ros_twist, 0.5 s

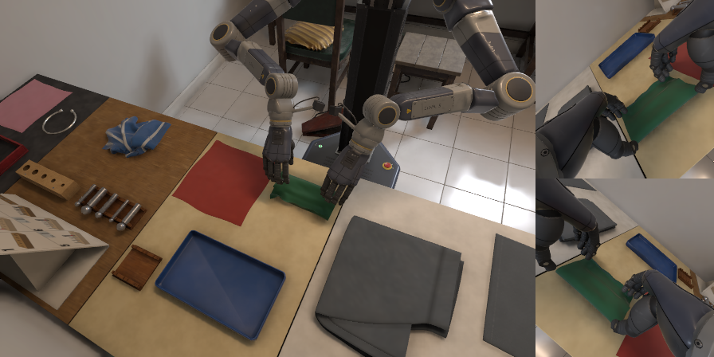R 555 -66 59, 0 11 -99, 98 19 2, 56, tips 15 11 125, 21 82 125, 4 82 125, -12 83 122, -28 85 109. L 558 73 59, 0 -10 -99, -98 22 -3, 56, tips 15 -12 125, 21 -82 125, 4 -82 125, -12 -83 122, -28 -85 109. Base. Camera 1055 191 800, -49 -33 -81, -44 89 -9

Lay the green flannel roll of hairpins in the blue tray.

right_twist: {linear: {x: 0.006, y: 0.033, z: -0.039}, angular: {x: 0.00, y: 0.01, z: 0.10}}
right_gripper: {position: 0.063}
right_thumb: {thumb_x: 0.000, thumb_y: -0.008, thumb_z: 0.000}
right_index: {index_x: 0.000, index_y: 0.008, index_z: 0.000}
right_middle: {middle_x: 0.000, middle_y: 0.007, middle_z: 0.000}
right_ring: {ring_x: 0.000, ring_y: 0.008, ring_z: 0.000}
right_little: {little_x: 0.002, little_y: 0.005, little_z: 0.000}
left_twist: {linear: {x: 0.010, y: -0.002, z: -0.040}, angular: {x: 0.00, y: 0.02, z: -0.16}}
left_gripper: {position: 0.063}
left_thumb: {thumb_x: 0.000, thumb_y: 0.008, thumb_z: 0.000}
left_index: {index_x: 0.000, index_y: -0.006, index_z: 0.000}
left_middle: {middle_x: 0.000, middle_y: -0.009, middle_z: 0.000}
left_ring: {ring_x: 0.000, ring_y: -0.008, ring_z: 0.000}
left_little: {little_x: 0.000, little_y: -0.006, little_z: 0.000}
cmd_vel: {linear: {x: 0.000, y: 0.000}, angular: {z: 0.000}}
